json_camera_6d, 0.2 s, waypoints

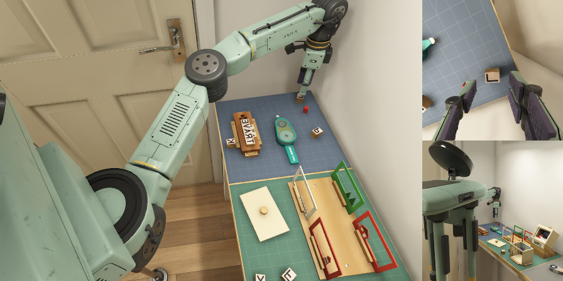R 311 -187 812, 6 60 80, 31 -77 56, 46. Camera 635, -6 -59 -80
{"arm": {"position": [0.311, -0.187, 0.812], "rotation": [-0.950, -0.211, 0.232, 0.308, -0.771, 0.557], "gripper": 0.046}}

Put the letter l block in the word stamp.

{"arm": {"position": [0.314, -0.184, 0.819], "rotation": [-0.953, -0.202, 0.225, 0.296, -0.778, 0.554], "gripper": 0.046}}
